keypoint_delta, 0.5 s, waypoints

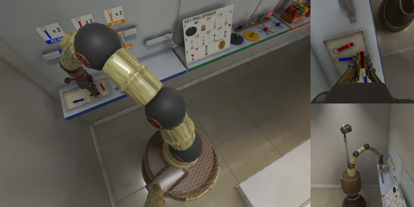R -390 784 471, 4 100 2, 24 1 -97, 11. Base. Camera 825, 1 89 45, 100 -1 0

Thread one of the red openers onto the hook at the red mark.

R583454486402464552403481580
